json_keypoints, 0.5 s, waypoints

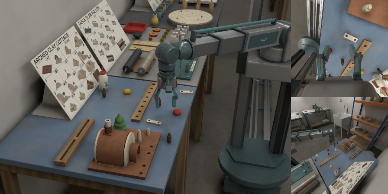R 633 -431 95, 0 0 -100, 35 -94 0, 56. Base. Camera 1973 -141 942, -83 -23 -51, -27 96 0
{"arm": {"points": [632.1, -430.8, 214.9, 619.4, -395.2, 94.8, 646.0, -466.1, 94.9]}, "base": [0.0, 0.0, 0.000]}

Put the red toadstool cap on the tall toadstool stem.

{"arm": {"points": [550.4, -397.4, 175.7, 537.3, -362.3, 55.6, 563.2, -433.5, 55.9]}}
